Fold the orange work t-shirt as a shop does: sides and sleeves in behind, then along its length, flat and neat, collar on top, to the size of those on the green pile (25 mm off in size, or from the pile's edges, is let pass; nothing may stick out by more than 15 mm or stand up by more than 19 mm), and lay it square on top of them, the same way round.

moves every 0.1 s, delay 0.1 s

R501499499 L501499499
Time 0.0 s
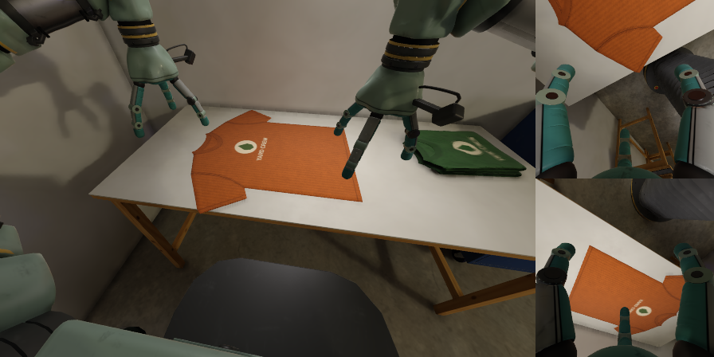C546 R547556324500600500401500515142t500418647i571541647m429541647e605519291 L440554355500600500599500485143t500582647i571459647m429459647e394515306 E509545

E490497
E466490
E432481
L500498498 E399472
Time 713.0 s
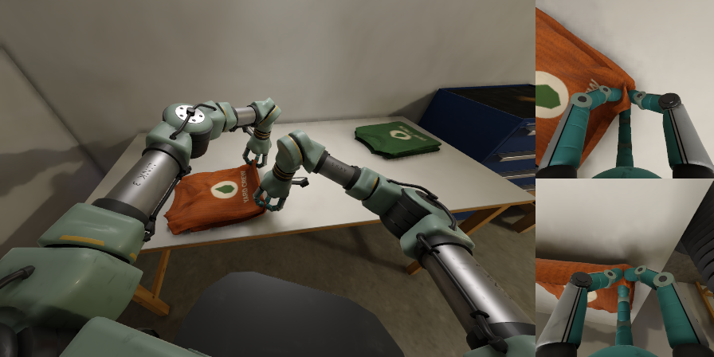C543 R497617346469595508472499404006t500488644i508503643m489504644e572576304 L486617401479597516530491595008t500512643i512495643m491495642e456546336 E515542

R513495508503496503500 L505495505506498497500
R513495508504496503500 L506495506506498497500
R513495508504497503500 L506495506506498497500
R513495508504497503500 L506494506506498497500
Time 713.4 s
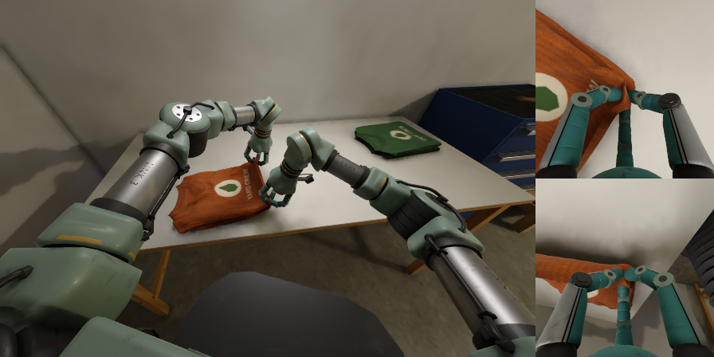C543 R501616349466593510476501403006t500488644i508503643m489504644e576576303 L487616404482596521527484595008t500512643i513495643m491495642e455546336 E515542

R513494508504497504500 L505494506506498497500
R513494508504496504500 L505494506506498497500
R513494508504496504500 L505494506506498497500
R512495508504496503500 L505495505506498497500
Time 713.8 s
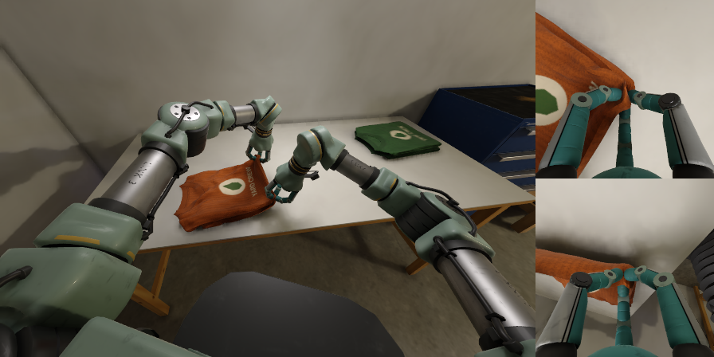C543 R505614353462591512480505402006t500488644i508503643m489504644e580577301 L489614407485595527524477594008t500512643i513495643m491495642e454546336 E515542

R513495507504497503500m525488482 L505495505505498497500
R512495507504497503500 L505495505505498497500
R512495507504497503500 L505495505505498497500
R511495507503497503500 L504495505505498498500
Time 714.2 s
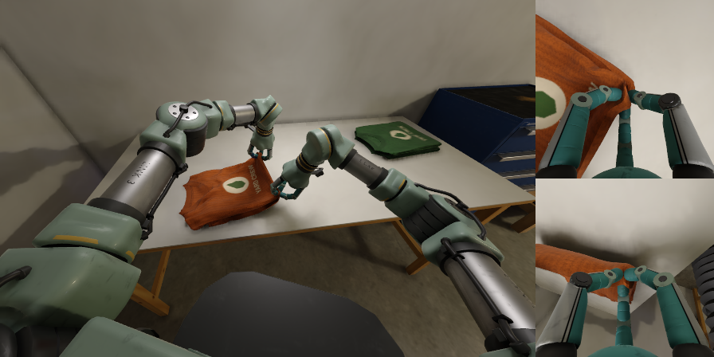C543 R509613356458590515484508402006t500488644i508503643m489504644e583577300 L491613409487594532521471593008t500512643i513495643m491495642e453545336 E515542

R510496506503497503500 L504495505505498498500
R509496506503497502500 L504496504504498498500
R509496505503498502500 L504496504504499498500
R508496504503498502500 L503496503504499498500i477511485
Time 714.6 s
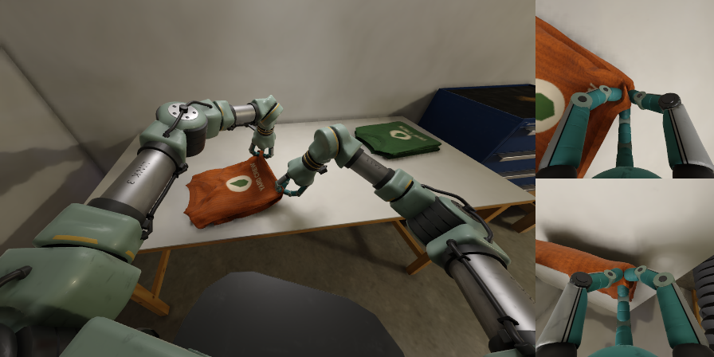C543 R512612358455588516487511402006t500488644i508503643m489504644e585578299 L492612411489592536518466592008t500512643i513495643m491495642e453545336 E515542

R507496503502498502500 L502496502503499498500
R505497502 L501497501
Lt500484491
L500499499501500500500
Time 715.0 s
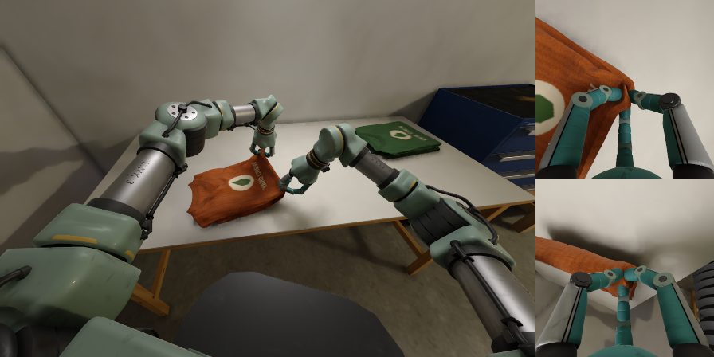C543 R514611360453587517488513402006t500488644i508503643m488504644e587578298 L493611413490592539516463591008t500512643i512495643m491495642e453545336 E515542

hold
Lm520512486
hold
hold
B505496500
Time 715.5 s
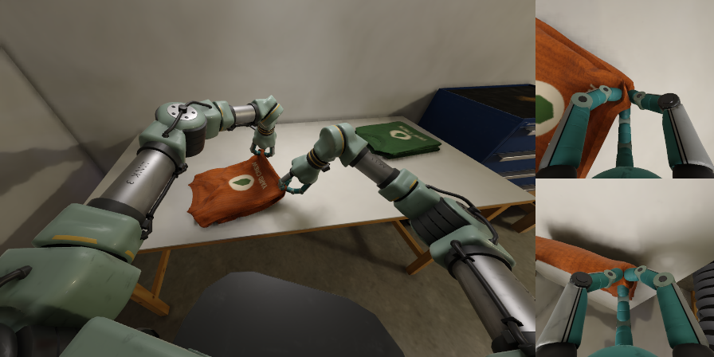C543 R514611360453587517488513402006t500488644i508503643m488504644e587578298 L493611413490591539516462591008t500511643i513495643m491495642e453546336 E515542

B514489500
B525480500
R505501501500500501500 L505501501 B534473500
B541468500
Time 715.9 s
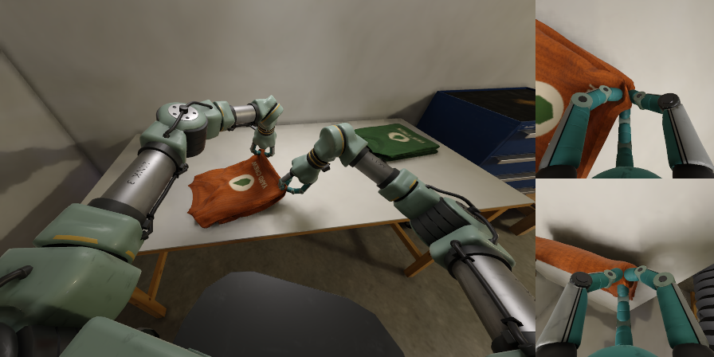C542 R515611361453587517488513402006t500488644i508503643m489504644e589578300 L494611414491591540516462591008t500511643i513495643m491495642e456546338 E515542

B545466500
B545465500
B542467500
B536472500
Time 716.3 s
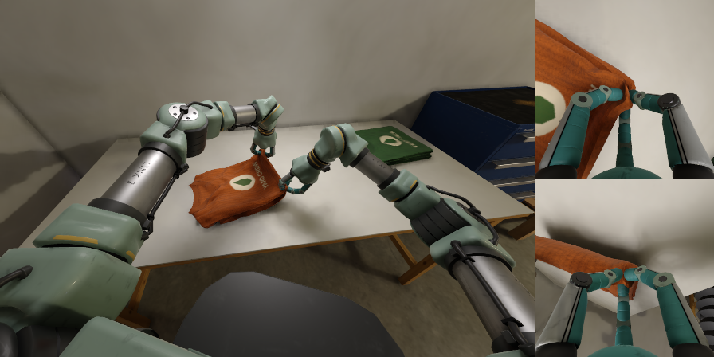C543 R514612360453586517488513402006t500488644i508503643m489504644e586578298 L493612413490591539516462591008t500511643i513495643m491495642e453546336 E515542

B527479500
B517486500
hold
hold
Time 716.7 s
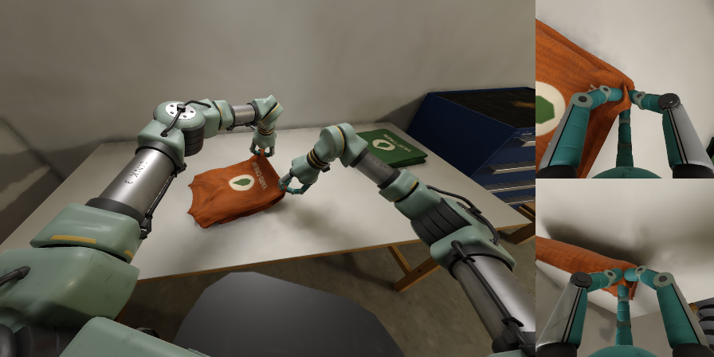C543 R514611359452586517488513402006t500488644i508503643m489504644e586578297 L493611412490591539516463591008t500511643i513495643m491495642e451545335 E515542

hold
hold
hold
hold
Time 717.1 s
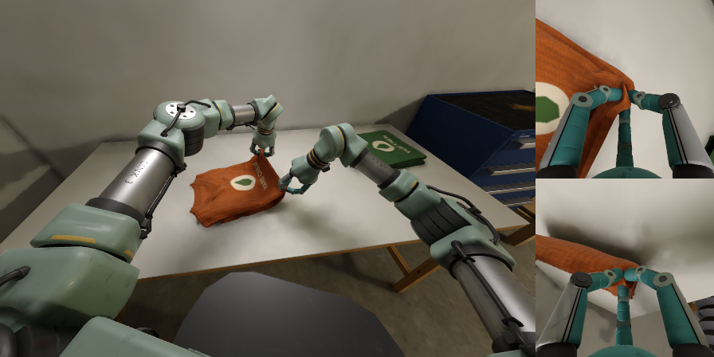C543 R514611360453587517488513402006t500488644i508503643m489504644e588578299 L494611413490591540516462591008t500511643i513495643m491495642e453545337 E515542

hold
hold
hold
hold
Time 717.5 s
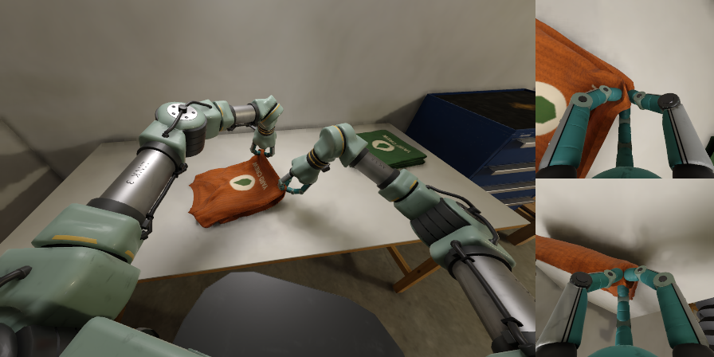C543 R514611360453586517488513402006t500488644i508503643m489504644e587578298 L493611413490591539516462591008t500511643i513495643m491495642e453545336 E515542

hold
hold
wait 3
L499498498
R498499498 L498498498 B501499500
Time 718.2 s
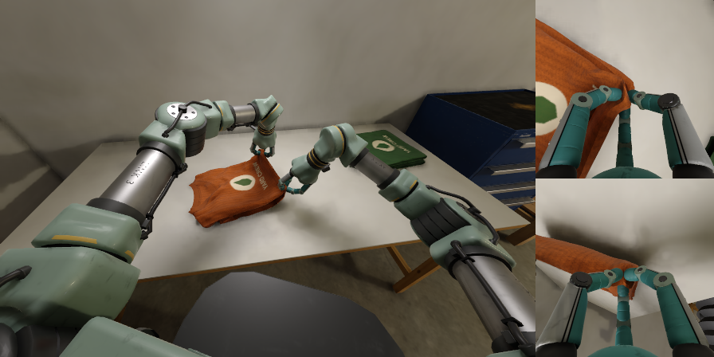C543 R514611360453586517488513402006t500488644i508503643m489504644e587578298 L493611413490591539516462591008t500511643i512495643m491495642e453545336 E515542

R497499498 L496498498 B501497500
R496499498 L495499498 B502496500
R496498498 L495499497 B502495500
R494498497 L494498497 B503495500
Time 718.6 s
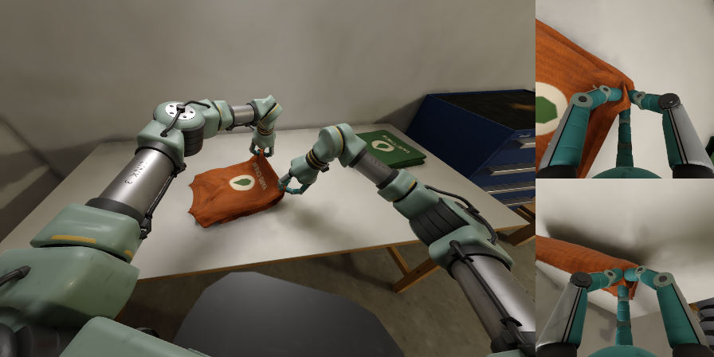C543 R513611360453586517488513402006t500488644i508503643m489504644e587578298 L492611413490591539516462591008t500511643i512495643m491495642e452545336 E515542

R492498497 L492498497 B503494500
R490498497 L490498497 B503493500
R489499497 L488499497 B503492500
R488498496 L488498496 B504491500
